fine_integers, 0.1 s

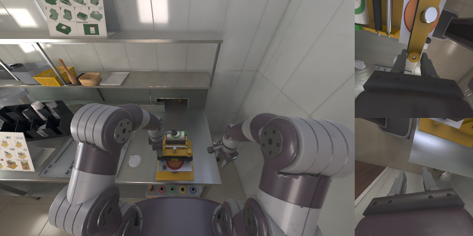R 317 -227 292, -1 0 -100, 91 41 -1, 43. L 383 101 280, 1 0 -100, -100 -6 -1, 38. Base. Camera 24 0 880, 72 0 -69, 0 -100 0
31690,-22656,29181,-16969,-26325,33,4289,38307,10127,28035,-22805,21537,-85,3795,0,0,0

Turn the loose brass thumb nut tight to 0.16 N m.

31706,-22654,29177,-16972,-26327,48,4289,38311,10091,27963,-27450,15285,-141,3795,4,-2,1
